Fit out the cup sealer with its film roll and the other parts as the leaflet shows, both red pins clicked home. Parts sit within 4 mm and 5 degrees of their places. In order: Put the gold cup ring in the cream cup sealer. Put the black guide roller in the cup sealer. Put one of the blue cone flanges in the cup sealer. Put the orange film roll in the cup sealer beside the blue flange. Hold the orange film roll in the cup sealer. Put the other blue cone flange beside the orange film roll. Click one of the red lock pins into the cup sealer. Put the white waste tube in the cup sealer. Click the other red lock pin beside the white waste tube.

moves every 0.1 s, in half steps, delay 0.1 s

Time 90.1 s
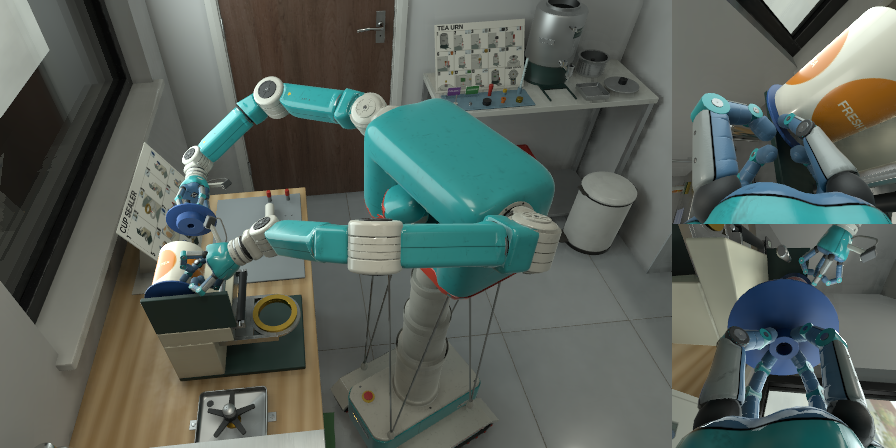C545 R395724485511506401430429488025t500481622i519500623m500519623r481500622e446686568 L411709419410539478478505597006t500500623i519500591m500481591r481500591e511657393

R500492439491502497500e487512470
R501494459496500499500e490506477
R499498482
R497500496
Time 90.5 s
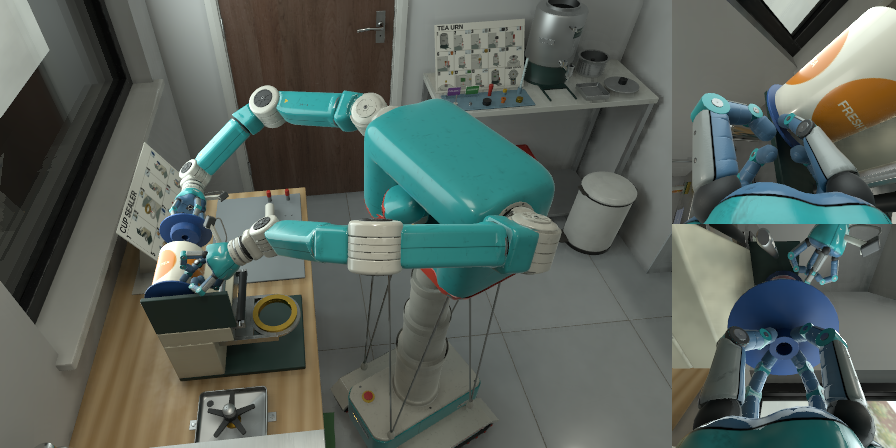C545 R395722474511500401429430492025t500481622i519500623m500519623r481500622e444689562 L411709419410539478478505597006t500500623i519500591m500481591r481500591e511657393

hold
hold
hold
hold
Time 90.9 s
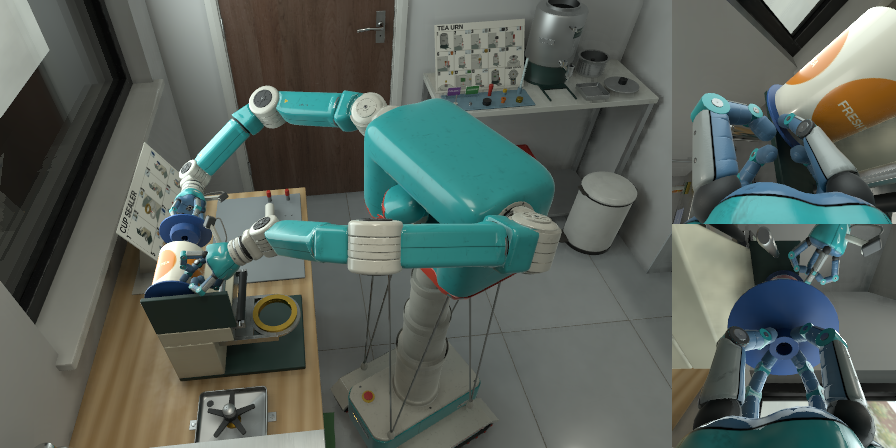C545 R395722474511500401429430492025t500481622i519500623m500519623r481500622e443689561 L411709419410539478478505597006t500500623i519500591m500481591r481500591e511657393

hold
R500498490496500501500
R503500483494500499500
R503500481
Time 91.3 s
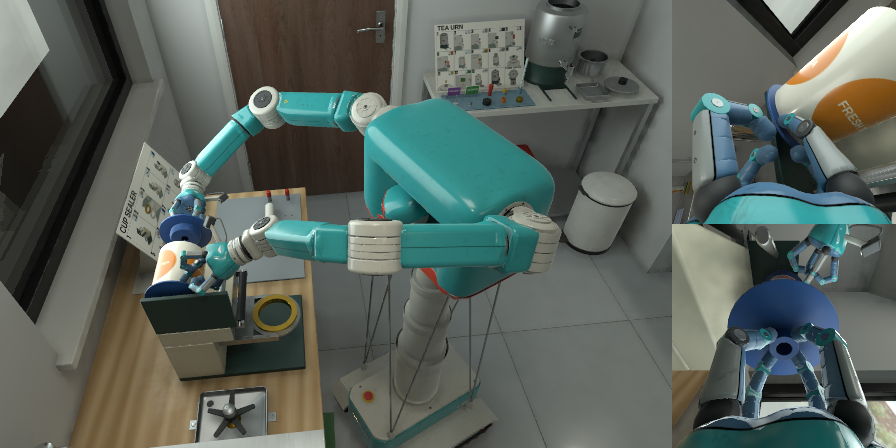C545 R395722472511498401430429493025t500481622i519500623m500519623r481500622e443690561 L411709419410539478478505597006t500500623i519500591m500481591r481500591e511657393

R501500484
R500498486
R500498488 Lt500505503
R499498492
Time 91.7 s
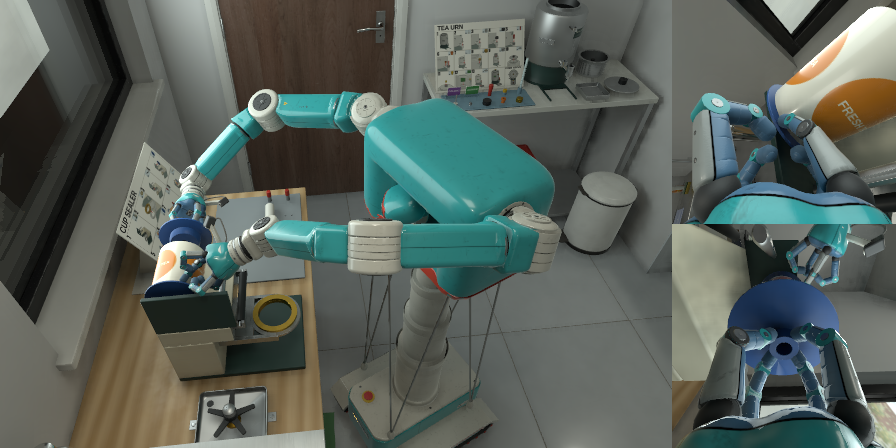C545 R396722469511497401429430494025t500481622i519500623m500519623r481500622e443691559 L411709419410539478478505597006t500500623i519500591m500481591r481500591e511657393

hold
R498500498
hold
hold
hold
